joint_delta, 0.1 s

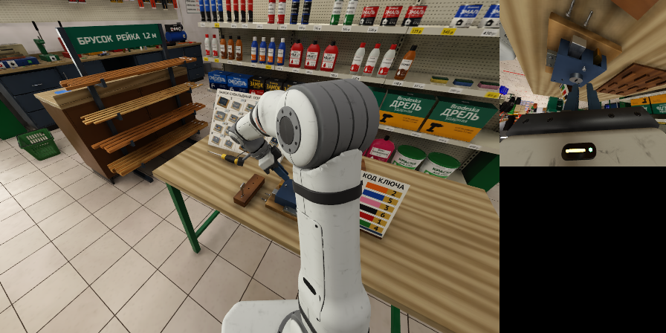R joints -19 19 105 -37 83 -56, 495 7 117, -14 -67 -73, 99 -8 -12, 15. Torso joints 342. Base. Camera 9 148 563, 77 -2 -64, -3 -100 0

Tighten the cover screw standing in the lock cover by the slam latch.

R520476505536465365500
